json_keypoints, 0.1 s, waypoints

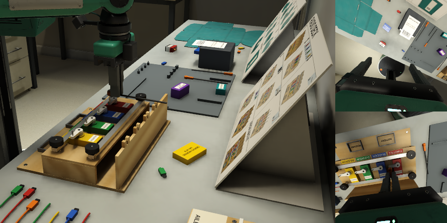R 424 -515 107, 1 0 -100, 30 96 0, 6. L 563 111 319, 0 0 -100, 0 -100 0, 110. Base. Camera 525 -1298 431, 2 90 -43, 100 0 3
{"right": {"points": [422.6, -515.2, 227.1, 419.9, -527.4, 107.0, 427.6, -502.8, 107.1]}, "left": {"points": [563.1, 110.5, 438.5, 562.9, 45.7, 318.4, 562.8, 175.7, 318.6]}, "base": [0.0, 0.0, 0.000]}

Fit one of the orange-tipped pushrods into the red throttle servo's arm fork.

{"right": {"points": [420.9, -515.2, 225.5, 419.5, -525.5, 105.6, 425.2, -506.3, 105.5]}, "left": {"points": [562.8, 110.5, 438.6, 562.7, 45.6, 318.6, 562.6, 175.6, 318.7]}, "base": [-0.1, 0.1, 0.000]}
